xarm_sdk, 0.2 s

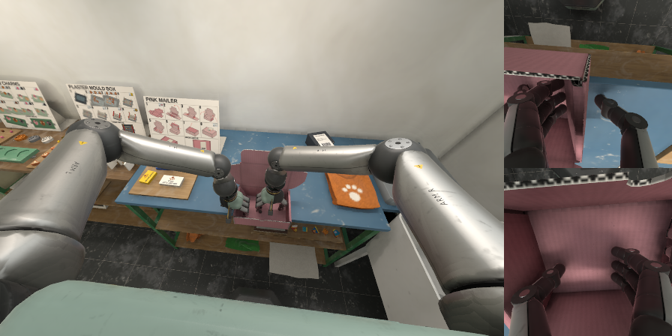R 508 -35 840, 1 0 -100, 0 100 0, 71, tips 0 -45 145, 23 43 146, 0 44 146, -23 44 146. L 484 119 850, 17 -6 -98, 2 100 -5, 44, tips 0 19 145, 23 -43 147, 0 -42 147, -23 -41 147. Base. Head 6 49. Camera 130 9 1538, 65 7 -76, 10 -99 0
right.set_servo_cartesian([507.6, -34.8, 839.8, 179.7, 0.5, -179.7])
right.set_gripper_position(477)
right.move_thumb(0.0, -44.9, 145.0)
right.move_index(23.0, 42.8, 145.8)
right.move_middle(0.0, 43.6, 146.0)
right.move_ring(-23.0, 43.8, 146.2)
left.set_servo_cartesian([483.6, 118.7, 849.9, -176.8, 10.0, 179.4])
left.set_gripper_position(293)
left.move_thumb(0.0, 19.4, 145.0)
left.move_index(23.0, -43.2, 146.6)
left.move_middle(0.0, -41.9, 147.0)
left.move_ring(-23.0, -40.9, 146.6)
base.move(0.0, 0.0, 0.0)
head.move(6.0, 48.9)

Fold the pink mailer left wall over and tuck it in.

right.set_servo_cartesian([506.5, -36.5, 828.8, 179.5, 0.3, -179.8])
right.move_thumb(0.0, -45.1, 145.7)
right.move_index(23.0, 44.3, 146.2)
right.move_middle(0.0, 43.7, 146.3)
right.move_ring(-23.0, 44.3, 146.6)
left.set_servo_cartesian([484.6, 118.5, 849.0, -177.0, 9.9, 179.4])
left.set_gripper_position(259)
left.move_thumb(0.0, 14.3, 145.0)
left.move_index(23.0, -41.8, 146.6)
left.move_middle(0.0, -40.3, 146.3)
left.move_ring(-23.0, -41.3, 146.3)
head.move(6.1, 48.9)
